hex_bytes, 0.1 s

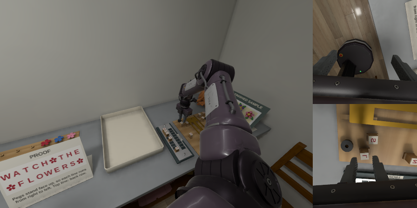R 192 594 645, 0 100 0, 55 0 -83, 30. L -470 374 -33, 0 100 0, -1 0 100, 110. Base. Camera 667, 0 58 82, 100 0 0

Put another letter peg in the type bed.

8097FF836800800800BAA800800800800800800000800800800
